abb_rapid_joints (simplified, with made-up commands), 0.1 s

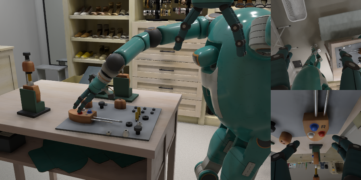R joints 94 13 -84 54 50 -74 2, 657 6 83, 58 -23 -79, 36 93 0, 88, tips 0 -53 145, 12 52 147, -12 52 147. L joints 107 113 -67 111 -62 112 -7, 301 437 381, -1 0 -100, 82 -58 -1, 126, tips 0 75 145, 12 -74 147, -12 -74 147. Torso joints 473. Base. Camera 508 1016 466, -6 -95 -31, -100 6 0
T_ROB_R: MoveAbsJ [94.3,12.9,-84.4,54.1,50.4,-74.4,1.7], v10, fine, tool0;
T_ROB_R: g_MoveTo 88.3;
T_ROB_R: Set_thumb [0.0,-53.4,145.5];
T_ROB_R: Set_index [11.5,51.9,146.6];
T_ROB_R: Set_middle [-11.5,52.1,146.6];
T_ROB_L: MoveAbsJ [107.2,113.0,-66.7,111.0,-62.1,111.6,-7.1], v10, fine, tool0;
T_ROB_L: g_MoveTo 126.1;
T_ROB_L: Set_thumb [0.0,75.1,145.4];
T_ROB_L: Set_index [11.5,-74.0,146.6];
T_ROB_L: Set_middle [-11.5,-74.0,146.6];
Set_torso [473.0];
Set_base [0.0,0.0,0.0];

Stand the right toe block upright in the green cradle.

T_ROB_R: MoveAbsJ [94.1,12.7,-84.3,53.7,50.4,-74.2,2.0], v20, fine, tool0;
T_ROB_R: g_MoveTo 88.8;
T_ROB_R: Set_thumb [0.0,-53.6,145.5];
T_ROB_R: Set_index [11.5,52.4,146.5];
T_ROB_R: Set_middle [-11.5,52.6,146.5];
Set_base [0.0,0.2,0.0];
